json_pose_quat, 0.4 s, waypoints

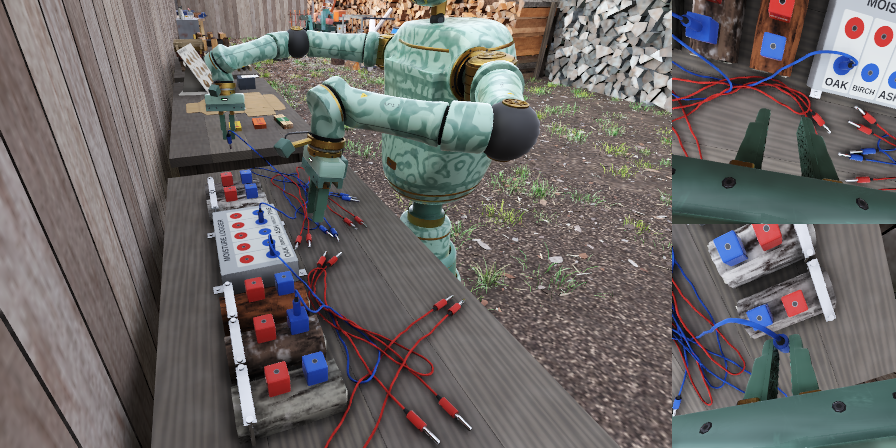R 597 -223 200, 5 18 -98, 99 -16 2, 12. L 489 335 206, 17 1 -99, 0 -100 0, 28. Base. Camera 675 979 578, -29 -81 -51, -94 33 0
{"right": {"position": [0.597, -0.223, 0.200], "rotation": [0.053, -0.758, -0.645, -0.076], "gripper": 0.012}, "left": {"position": [0.489, 0.335, 0.206], "rotation": [0.003, -0.996, 0.000, -0.085], "gripper": 0.028}, "base": [0.000, 0.000, 0.000]}

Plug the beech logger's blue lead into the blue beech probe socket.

{"right": {"position": [0.571, -0.209, 0.189], "rotation": [0.114, -0.842, -0.482, -0.213], "gripper": 0.000}, "left": {"position": [0.489, 0.335, 0.207]}, "base": [0.000, -0.001, 0.001]}
